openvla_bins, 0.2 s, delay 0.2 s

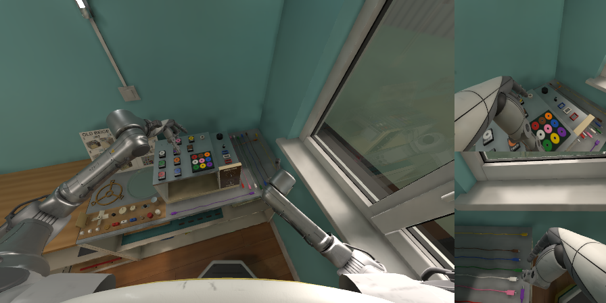R 233 160 808, -39 16 91, 90 27 34, 10, tips 15 32 134, 16 69 136, 7 47 80, -11 43 71. L -191 -47 651, 49 57 66, 0 75 -66, 73, tips 9 10 133, 16 -112 134, 6 -47 80, -11 -43 71. Base. Head 0 49. Camera 1636, 0 -66 -75

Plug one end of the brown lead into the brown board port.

140 134 154 132 138 103 25 128 128 128 128 128 128 128 128 128 128 128 128 128 128 128 128 128 128 179 128 128 128 128 128 128 128 128 128 128 128 128 128 128 128 128 128
